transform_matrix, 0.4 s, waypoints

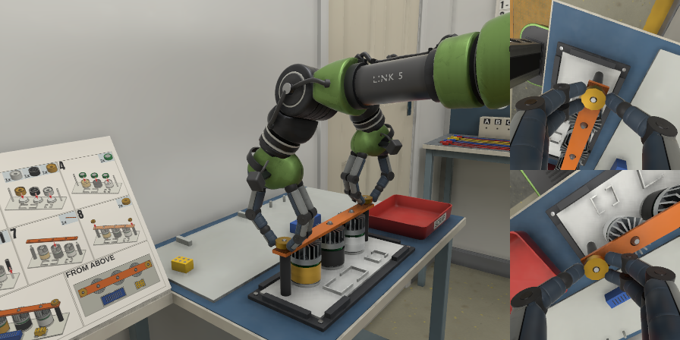R 383 -74 105, 4 9 -99, 43 90 10, 23, tips 0 -21 144, 12 20 147, -12 18 146. L 388 204 105, -11 -2 -99, 97 21 -11, 22, tips 0 20 144, 12 -19 146, -12 -20 147. Base. Camera 2 701 375, 64 -73 -24, -75 -66 -4
right matrix: -0.904 0.425 0.039 0.383 0.427 0.899 0.095 -0.074 0.005 0.102 -0.995 0.105; gripper: 0.023; thumb: 0.000 -0.021 0.144; index: 0.012 0.020 0.147; middle: -0.012 0.018 0.146
left matrix: -0.207 0.972 -0.107 0.388 0.978 0.206 -0.024 0.204 -0.001 -0.109 -0.994 0.105; gripper: 0.022; thumb: 0.000 0.020 0.144; index: 0.012 -0.019 0.146; middle: -0.012 -0.020 0.147
base: 0.000 0.000 0.000

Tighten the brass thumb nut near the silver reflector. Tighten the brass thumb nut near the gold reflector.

right matrix: -0.913 -0.407 -0.043 0.385 -0.409 0.908 0.096 -0.074 0.000 0.105 -0.994 0.105; gripper: 0.024; thumb: 0.000 -0.020 0.143; index: 0.012 0.020 0.146
left matrix: -0.877 0.477 -0.055 0.387 0.480 0.872 -0.091 0.206 0.004 -0.106 -0.994 0.104; gripper: 0.025; thumb: 0.000 0.021 0.144; index: 0.012 -0.020 0.146; middle: -0.012 -0.021 0.146
